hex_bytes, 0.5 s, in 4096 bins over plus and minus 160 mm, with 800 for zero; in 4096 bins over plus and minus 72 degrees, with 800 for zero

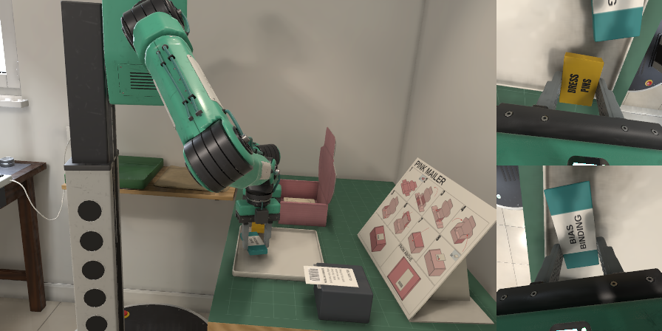R 47 529 1034, 0 100 0, 97 0 25, 48. L 62 531 1172, 0 100 0, -100 0 5, 47. Base. Camera 577, 1 29 96, 100 -5 0

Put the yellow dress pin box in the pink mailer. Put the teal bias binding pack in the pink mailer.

80C7FA7508008008009D98017FF73F800800800A4F800800800
